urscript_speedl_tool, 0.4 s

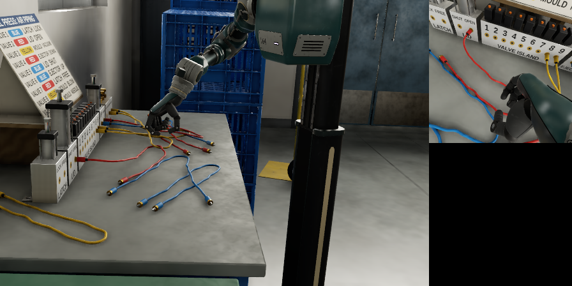R -133 419 1481, 20 90 -40, -98 22 1, 12, tips 17 28 106, 17 67 108, 6 43 74, -10 40 66, -21 39 60. Base. Camera 492, 1 28 96, 100 -5 0

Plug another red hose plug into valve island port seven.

speedl(in_tool([-0.078, -0.072, -0.006, 0.14, -0.10, -0.58]), a=5)
rq_move(222)
set_thumb([0.000, 0.000, 0.000])
set_index([0.000, 0.000, 0.000])
set_middle([0.000, 0.000, 0.000])
set_ring([0.000, 0.000, 0.000])
set_little([0.000, 0.000, 0.000])
set_base([0.000, 0.000, 0.000])
